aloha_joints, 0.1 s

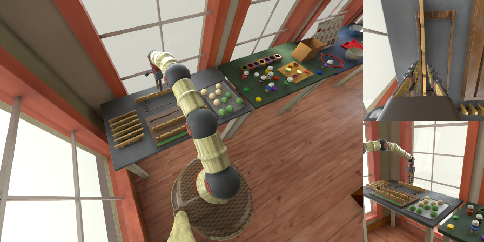R joints -1 59 12 46 0 63 90, 843 12 900, 0 0 -100, -100 -2 0, 23. Torso joints 251. Base. Camera 43 165 1726, 46 -20 -87, -39 -92 0
[-0.014, 1.034, 0.203, 0.798, -0.001, 1.099, 1.567, 0.17, 0.251, 0.000, 0.000, 0.000]

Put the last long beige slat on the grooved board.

[-0.013, 1.064, 0.216, 0.790, -0.001, 1.064, 1.567, 0.17, 0.251, 0.000, 0.000, 0.000]
